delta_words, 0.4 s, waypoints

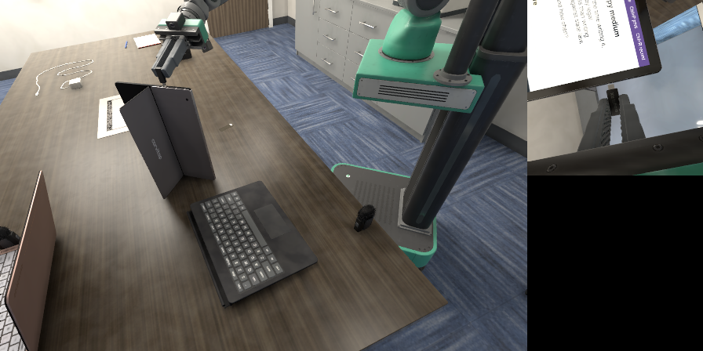R -244 245 609, -27 33 -90, 96 0 -29, 14. Camera 570, -5 70 72, 100 7 0

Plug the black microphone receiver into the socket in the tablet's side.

R down 7 near 1 close 14
